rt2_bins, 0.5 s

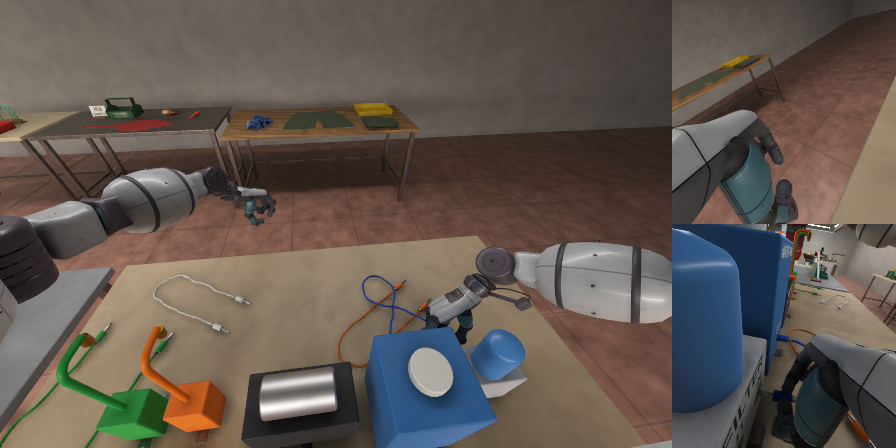R 372 -327 881, -38 4 -93, 12 99 0, 2, tips 25 40 133, 27 71 136, 9 55 82. L 862 175 958, -13 -21 -97, -84 54 0, 13, tips 24 -34 133, 26 -82 135, 9 -54 92. Base. Camera 125 -10 1548, 75 -9 -65, -11 -99 0

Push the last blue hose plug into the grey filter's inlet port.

0 118 127 128 128 128 128 254 129 137 123 130 120 123 128 129 127 128 128 128 128 128 128 226 128 128 128 128 128 128 128 128 128 128 128 128
